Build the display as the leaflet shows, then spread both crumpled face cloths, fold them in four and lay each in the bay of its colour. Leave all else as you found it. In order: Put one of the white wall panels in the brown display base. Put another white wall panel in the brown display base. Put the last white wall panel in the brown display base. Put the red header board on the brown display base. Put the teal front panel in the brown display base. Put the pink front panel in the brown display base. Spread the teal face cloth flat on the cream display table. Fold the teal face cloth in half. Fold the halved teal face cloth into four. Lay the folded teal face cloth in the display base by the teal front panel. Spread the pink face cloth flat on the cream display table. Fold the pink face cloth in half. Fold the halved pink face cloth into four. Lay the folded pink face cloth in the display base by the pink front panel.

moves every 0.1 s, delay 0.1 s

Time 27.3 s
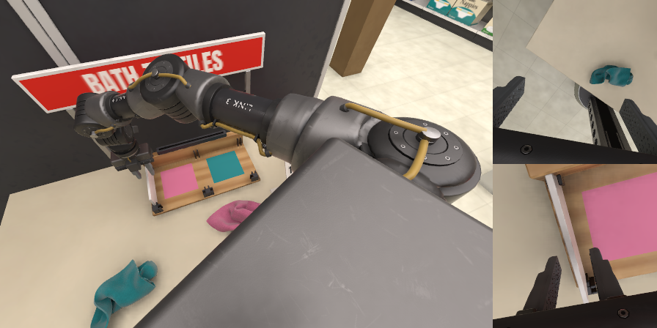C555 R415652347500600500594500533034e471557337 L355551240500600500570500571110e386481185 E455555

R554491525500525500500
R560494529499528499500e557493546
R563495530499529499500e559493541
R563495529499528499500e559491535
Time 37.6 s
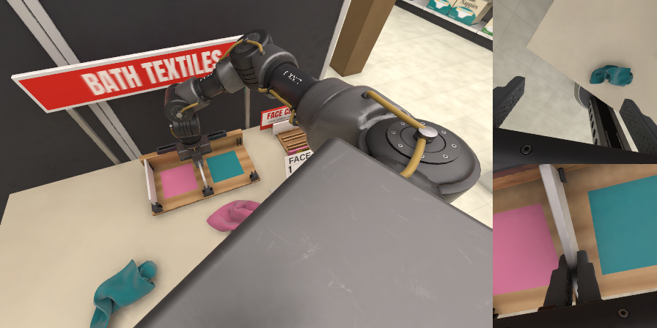C555 R458663364500600500593500536007e509561367 L355551240500600500570500571110e386481186 E455555

R500506501
R500506501
R500506501
R500505501
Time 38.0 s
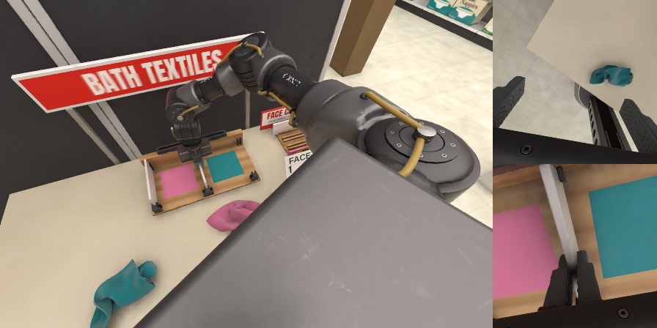C555 R458666364500600500593500536007e509563367 L355551240500600500570500571110e386481186 E455555

R500500500
hold
hold
hold
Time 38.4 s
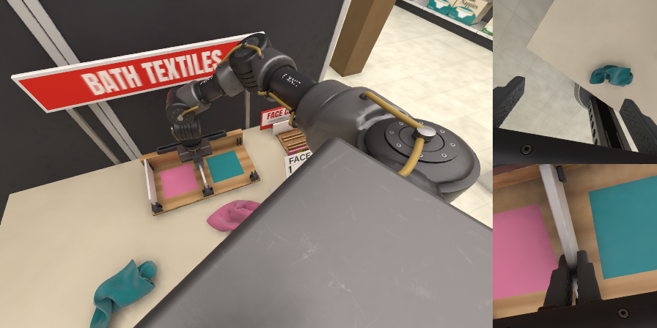C555 R458666363500600500593500536007e509563367 L355551240500600500570500571110e386481185 E455555

hold
hold
R500500501500500500527
hold
hold
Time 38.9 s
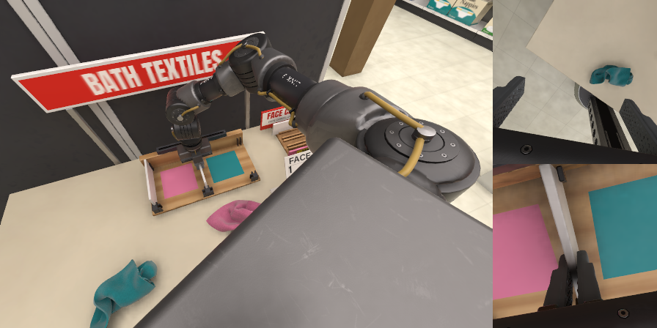C555 R458666363500600500593500536007e509563367 L355551240500600500570500571110e386481186 E455555

hold
hold
hold
hold
R500490499
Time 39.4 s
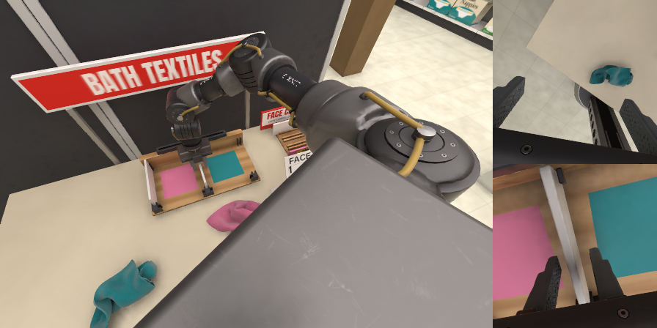C555 R458666364500600500593500536034e509563367 L355551240500600500570500571110e386481185 E455555

R500475500
R502461502500502500500
R507455504500505500500
R518461511500513500500
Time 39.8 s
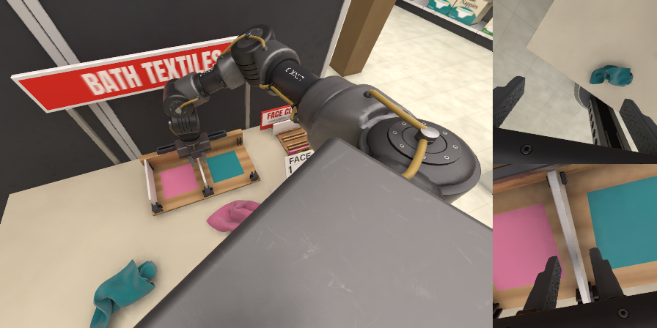C555 R458660364500600500593500536034e511558368 L355551240500600500570500571110e386481185 E455555

R532475521500523500500
R542487529499530499500
R546493532499533499500
R548495533500534500500e548497508
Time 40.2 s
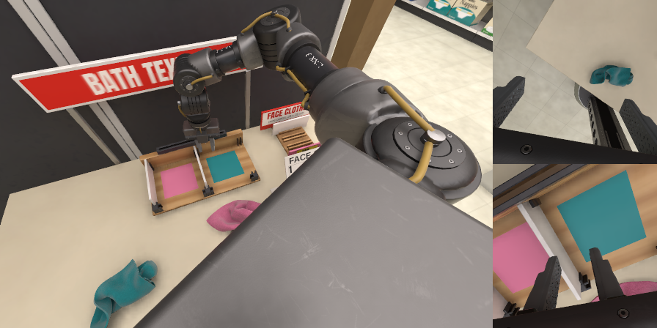C555 R467646370500600501599500514034e524551373 L355551240500600500570500571110e386481186 E455555

R551495533500535500500e550496506
R552494535500535500500e549496503
R554494536500534500500e546497502
R556496538500532499500
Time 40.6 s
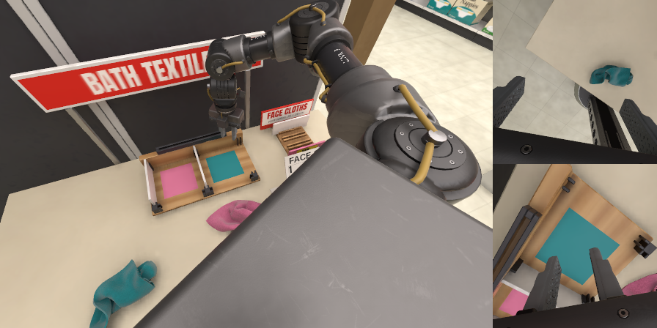C555 R489643385500600500592500460034e544550376 L355551240500600500570500571110e386481185 E455555

R557498538500529499500
R558498540500528500500
R557499538501525500500
R557499538501523500500
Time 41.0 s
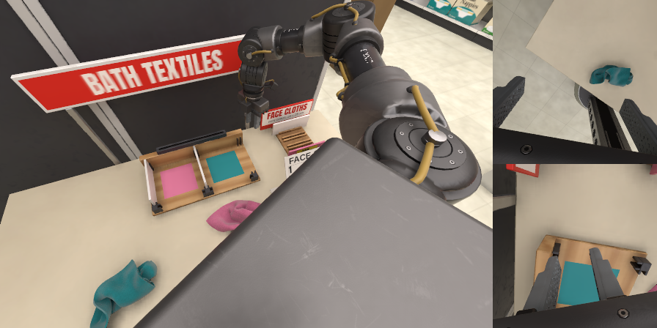C555 R509642398500600500570499429034e561550374 L355551240500600500570500571110e386481185 E455555

R556499538500521500500
R549499533500518500500
R537500526500514500500
R522500516501508499500
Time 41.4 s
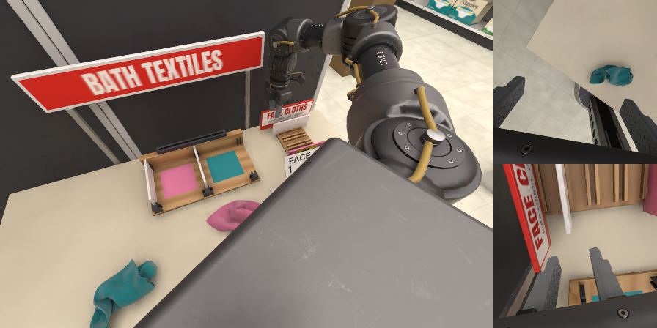C555 R532642414500600499544500410034e570551372 L355551240500600500570500571110e386481186 E455555

R509500506501503499500e500497501
hold
hold
R499499499500500500500
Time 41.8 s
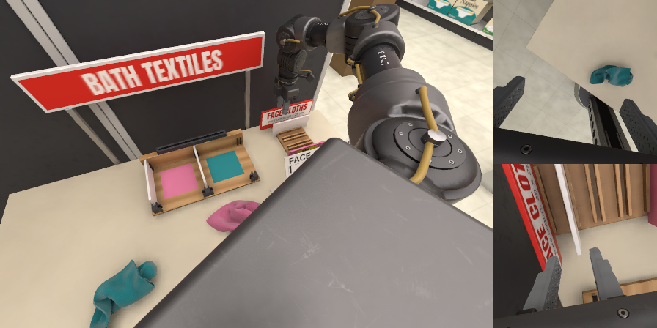C555 R540642419500600500535500406034e571550372 L355551240500600500570500571110e386481185 E455555

R503503501
R512513505
R521523508
R528531510
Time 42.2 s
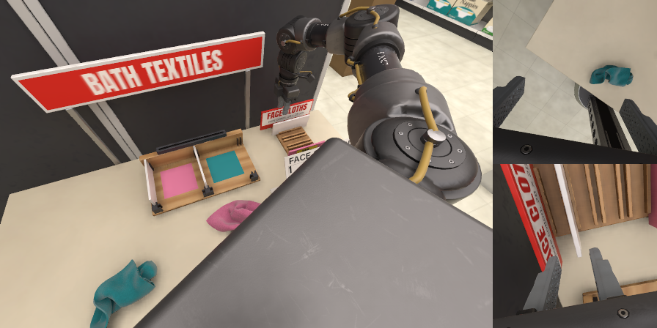C555 R542644420500600500535500406034e571551372 L355551240500600500570500571110e386481186 E455555

R528534510
R523535507
R514533505
R507530502
